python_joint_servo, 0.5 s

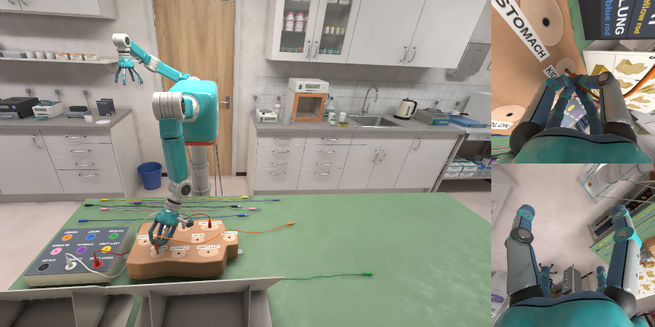R joints 104 45 -53 91 113 -115 -13, 398 -125 1396, -1 0 -100, 0 100 0, 126, tips 0 -73 123, 72 0 123, 0 72 123, -72 0 123. L joints -5 113 -89 108 135 35 -112, 76 735 975, 35 48 -80, -43 85 31, 2, tips 0 14 120, 6 0 123, 0 -2 121, -14 0 121. Torso joints 617. Base. Camera -155 1350 1625, -10 -88 -47, -99 9 5
right.servo_j([1.814, 0.782, -0.929, 1.586, 1.969, -2.011, -0.227])
right.gripper.move(0.126)
right.move_thumb(0.000, -0.073, 0.123)
right.move_index(0.072, 0.000, 0.123)
right.move_middle(0.000, 0.072, 0.123)
right.move_ring(-0.072, 0.000, 0.123)
left.servo_j([-0.088, 1.974, -1.546, 1.891, 2.349, 0.615, -1.947])
left.gripper.move(0.002)
left.move_thumb(0.000, 0.014, 0.120)
left.move_index(0.006, 0.000, 0.123)
left.move_middle(0.000, -0.002, 0.121)
left.move_ring(-0.014, 0.000, 0.121)
torso.move(0.617)
base.move(0.000, 0.000, 0.000)

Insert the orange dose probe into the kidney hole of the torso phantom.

right.servo_j([1.815, 0.779, -0.930, 1.583, 1.969, -2.012, -0.227])
left.servo_j([-0.089, 1.925, -1.544, 1.855, 2.360, 0.624, -1.962])
left.gripper.move(0.000)
left.move_thumb(0.000, -0.008, 0.104)
left.move_index(-0.030, 0.000, 0.086)
left.move_middle(0.000, 0.033, 0.085)
left.move_ring(0.020, 0.000, 0.092)
